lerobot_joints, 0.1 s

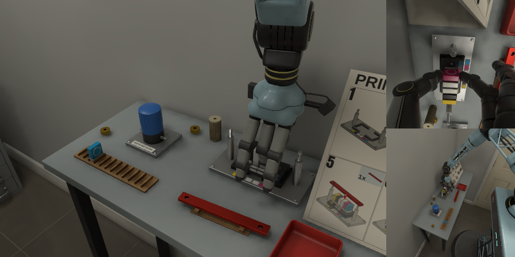R joints 69 76 35 92 110 -36 13, 554 -467 76, 2 0 -100, -99 13 -2, 31, tips 0 -27 175, 30 94 176, 0 27 178, -30 95 176. Torso joints 805. Camera -22 -605 536, 71 42 -56, 47 -88 -6
{"j1.pos": 69.2, "j2.pos": 75.8, "j3.pos": 35.2, "j4.pos": 92.3, "j5.pos": 110.1, "j6.pos": -35.7, "j7.pos": 13.1, "grip.pos": 20, "thumb_x.pos": 0.0, "thumb_y.pos": -27.2, "thumb_z.pos": 175.0, "index_x.pos": 30.3, "index_y.pos": 94.5, "index_z.pos": 175.8, "middle_x.pos": 0.0, "middle_y.pos": 26.9, "middle_z.pos": 177.7, "ring_x.pos": -30.3, "ring_y.pos": 94.9, "ring_z.pos": 175.9, "t1.pos": 805.1}

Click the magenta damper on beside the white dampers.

{"j1.pos": 69.1, "j2.pos": 75.9, "j3.pos": 35.2, "j4.pos": 92.3, "j5.pos": 110.1, "j6.pos": -35.6, "j7.pos": 13.1, "grip.pos": 20, "thumb_x.pos": 0.0, "thumb_y.pos": -28.2, "thumb_z.pos": 175.0, "index_x.pos": 30.3, "index_y.pos": 94.5, "index_z.pos": 175.7, "middle_x.pos": 0.0, "middle_y.pos": 26.2, "middle_z.pos": 177.4, "ring_x.pos": -30.3, "ring_y.pos": 94.8, "ring_z.pos": 175.9, "t1.pos": 805.0}
